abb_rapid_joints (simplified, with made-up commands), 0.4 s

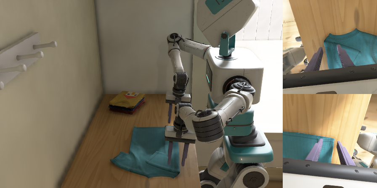R joints 105 40 -125 140 -109 67 13, 298 -157 47, 11 0 -99, -99 1 -11, 50. L joints 99 63 -119 143 -111 74 -7, 299 227 54, 11 0 -99, 99 0 11, 50. Torso joints 336. Base. Camera 329 1361 887, 9 -91 -40, -100 -8 -4
T_ROB_R: MoveAbsJ [105.1,39.7,-124.8,139.9,-108.8,66.5,12.5], v10, fine, tool0;
T_ROB_R: g_MoveTo 49.9;
T_ROB_L: MoveAbsJ [99.4,62.5,-118.9,143.2,-110.9,73.5,-6.8], v10, fine, tool0;
T_ROB_L: g_MoveTo 50.0;
Set_torso [335.7];
Set_base [0.0,0.0,0.0];

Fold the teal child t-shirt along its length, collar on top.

T_ROB_R: MoveAbsJ [109.5,41.6,-121.1,138.6,-99.1,67.9,6.3], v100, fine, tool0;
T_ROB_L: MoveAbsJ [103.4,60.6,-114.3,138.9,-100.1,76.2,-11.6], v100, fine, tool0;
Set_base [-0.2,0.0,0.0];
